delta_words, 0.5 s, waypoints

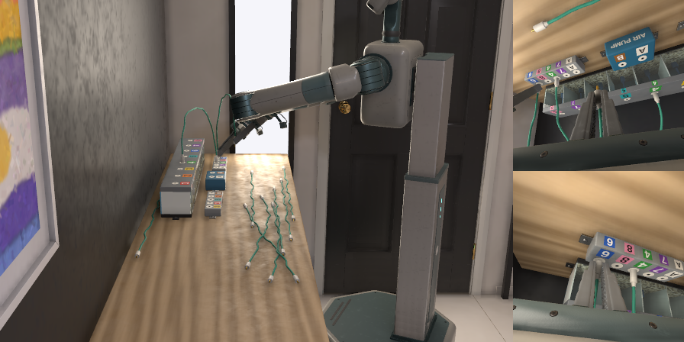R -164 773 2846, -67 72 -18, 27 0 -96, 10. L -76 647 2595, -70 69 18, -25 0 -97, 10. Base. Camera 827, 0 29 96, 100 -1 0

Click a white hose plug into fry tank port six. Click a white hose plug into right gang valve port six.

R right 6 down 29 away 1 tipright 3 close 10 L left 2 down 1 away 1 tipaway 0 close 10 B500500500
